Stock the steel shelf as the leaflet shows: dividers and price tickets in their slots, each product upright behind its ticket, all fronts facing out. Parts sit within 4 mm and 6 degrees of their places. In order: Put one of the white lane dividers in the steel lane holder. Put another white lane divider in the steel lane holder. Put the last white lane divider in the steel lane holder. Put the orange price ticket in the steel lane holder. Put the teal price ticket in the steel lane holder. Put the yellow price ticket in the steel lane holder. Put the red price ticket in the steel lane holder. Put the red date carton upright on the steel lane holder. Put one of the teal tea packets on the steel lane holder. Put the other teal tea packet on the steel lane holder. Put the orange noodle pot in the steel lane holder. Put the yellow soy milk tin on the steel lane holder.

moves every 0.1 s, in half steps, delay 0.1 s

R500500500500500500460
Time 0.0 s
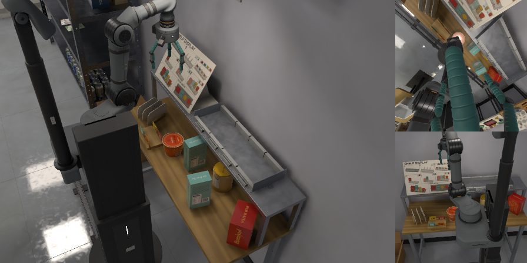C543 R473729607500600500588500547128e429671572

R497510507500502500460
R492524516500506500460
R484546530500512500460
R479568541500518500460
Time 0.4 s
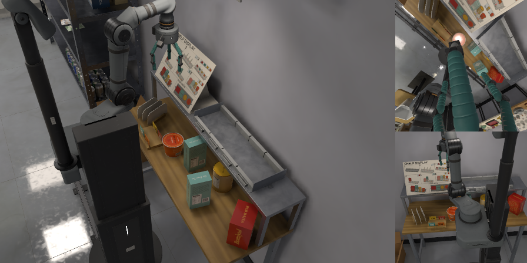C543 R471735610500600500591500542107e427671573

R476582546500522500460
R477588551501524498460
R477588551501526498460
R475590550503528499460
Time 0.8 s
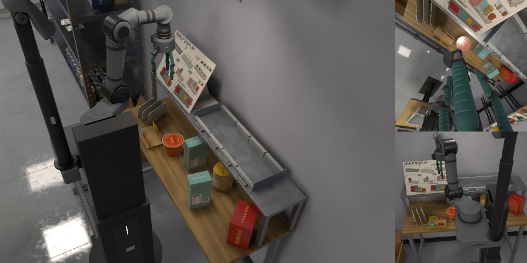C543 R466754621499600499597501525071e426672581

R476588548503530499464
R476588548503532499500
R477590551501532498500
R476590553501534498500
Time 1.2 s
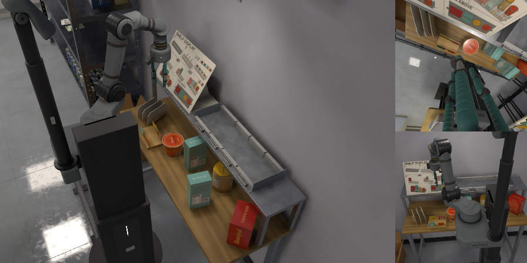C543 R461774632499600499600501502036e427675592

R476588553503534499500
R475586554503534499500
R476584557503536499500
R476582562503534499500
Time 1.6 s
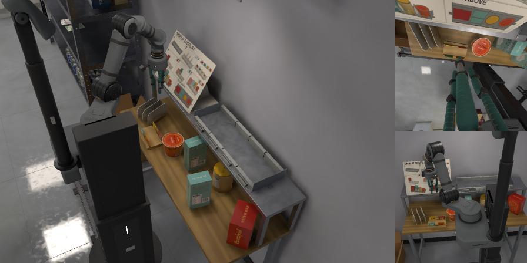C543 R456793644499600499597501475035e429683607

R476584562503532499500
R478586558503530499500
R479588554503528497500
R480590553503526497500
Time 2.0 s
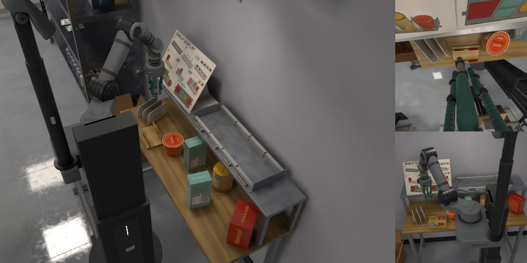C543 R451812656500600499589500454035e430696622

R478592552503526499500
R479592550503524499500
R481590546503518499500
R483590541503514499500
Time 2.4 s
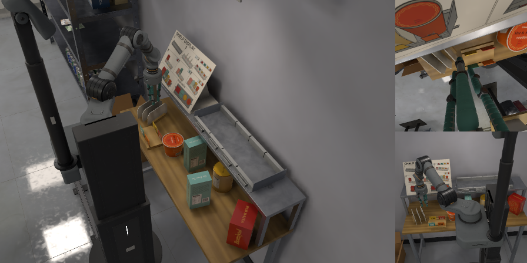C543 R446834668500600499579499438035e430713633

R488580532503508499500
R493560519
R498534510
hold
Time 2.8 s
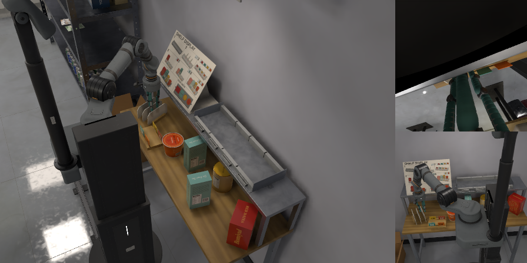C543 R445845671500600499577499436035e429726638

R502502501
hold
hold
hold
R503510503
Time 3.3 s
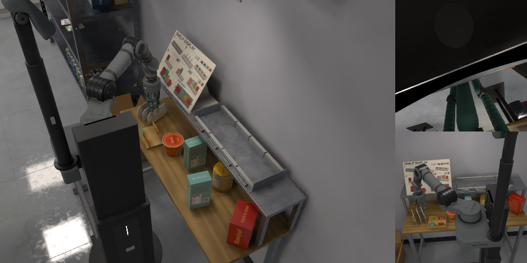C543 R445845671500600500577500436035e430726638

R506522505501502503500
R506534505
R505540503
R499536502
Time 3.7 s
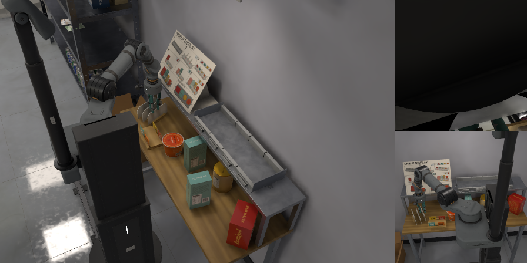C543 R446851672499600500577501436035e432732639

R497528501
R500516500
hold
hold
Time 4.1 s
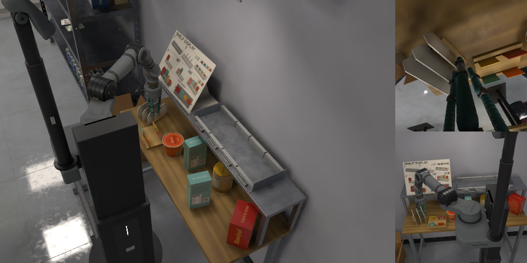C543 R446856672499600500577501436035e432736640

R500500500500500500464
hold
hold
hold
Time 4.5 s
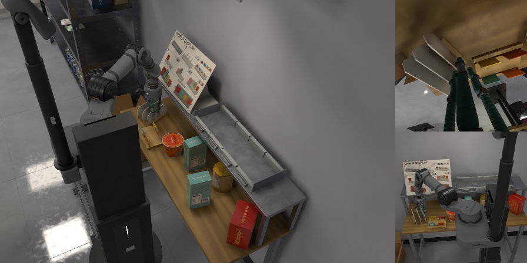C543 R446856672499600500577501436028e432736640

hold
hold
hold
hold
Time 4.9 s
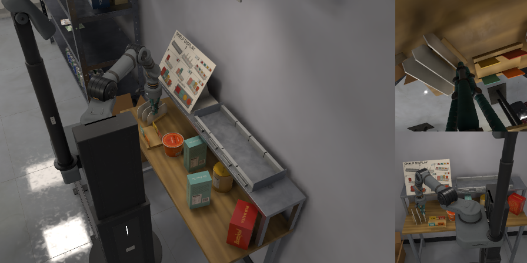C543 R446856672499600500577501436008e432736640

hold
hold
hold
hold
R500482500
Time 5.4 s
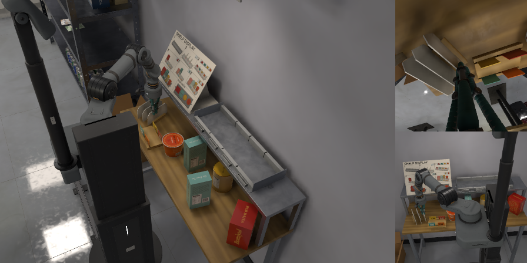C543 R446856672499600500577501436007e432736640

R499462497
R500446485500494500500
R499438469498488499500
R502428453498480499500
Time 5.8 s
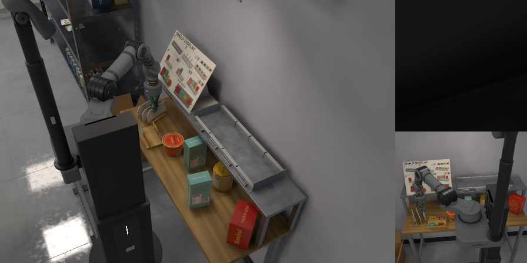C543 R446847670499600501579501438007e431724637

R503422440498474499500
R503418435497472501500
R506420434497470501500
R510420434497470501500
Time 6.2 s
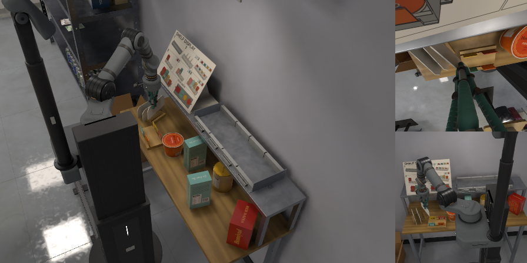C543 R447828656500600502590501457007e431705627

R512418435497474501500
R518418438496482500500
R523418440496490500500
R530418445497496501500
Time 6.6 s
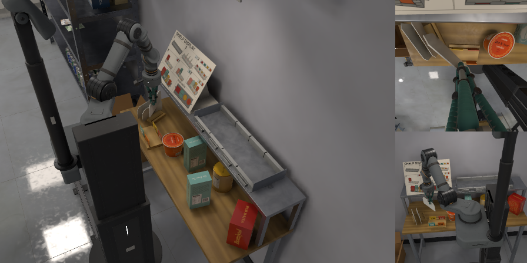C543 R450812644500600501595500470007e430689613

R537418449
R542418451
R547418456
R552420460
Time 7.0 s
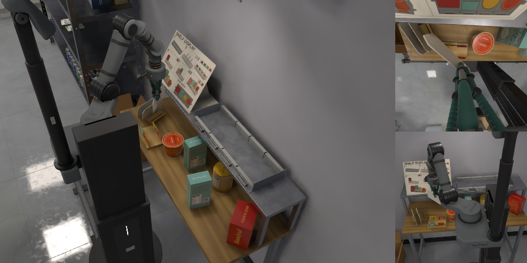C543 R459792631500600501596501471007e429679599

R554420463
R556418464
R555418462
R552422460
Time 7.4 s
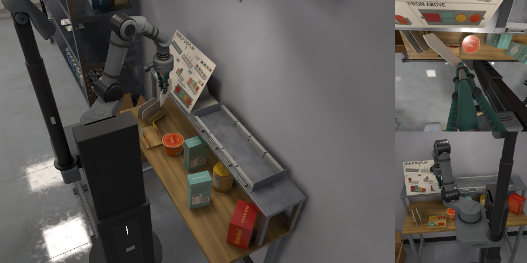C543 R469776624500600501596500471007e430675588

R547426460
R535442468
R522460475
R511480485
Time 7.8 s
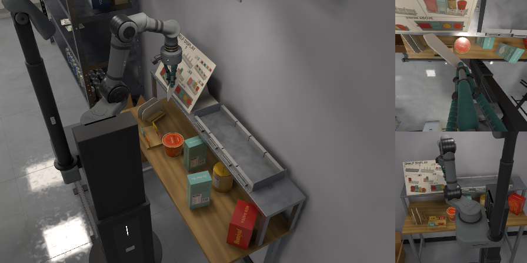C543 R478761616500600501596500471007e432673582

R503494497
hold
hold
hold
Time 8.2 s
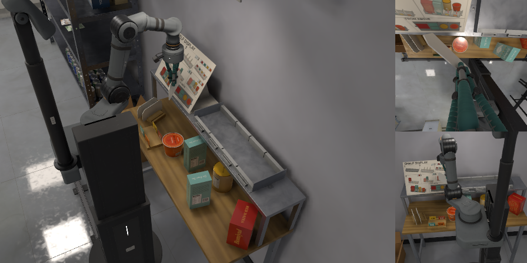C543 R478760616500600500596500471007e432673582

B500500494
B500500483
B500500471
B500500460
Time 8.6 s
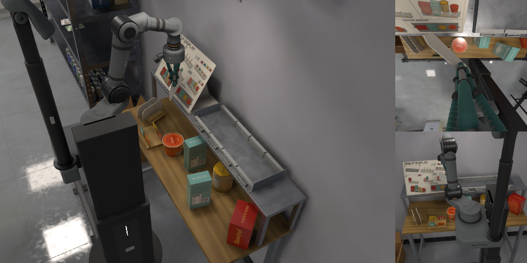C543 R481760613500600500595500468007e435673581

R501500498 B500500450
B500500441
B500500434
B500500429
